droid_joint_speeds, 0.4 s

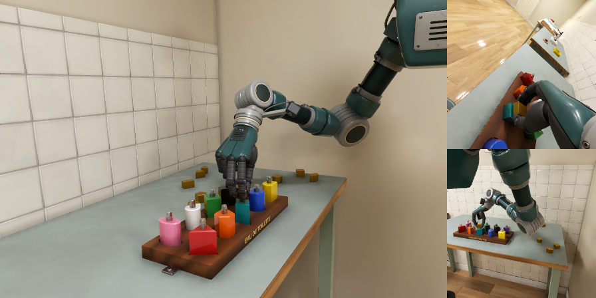R joints 29 12 -52 102 51 -79 -33, 387 137 96, 0 -1 -100, -4 100 -1, 20, tips 15 29 124, 23 64 125, 6 64 125, -10 43 56, -22 42 51. Torso joints 845. Base. Camera 84 750 316, 49 -85 -18, -87 -49 -3

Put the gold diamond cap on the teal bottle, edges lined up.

[-0.02, 0.00, -0.01, -0.05, -0.01, 0.05, -0.04, 0.80, -0.003, -0.036, 0.008, 0.003, 0.021, 0.005, 0.000, 0.018, 0.005, 0.000, 0.000, 0.000, 0.000, 0.000, 0.000, 0.000, 0.000, 0.000, 0.000]
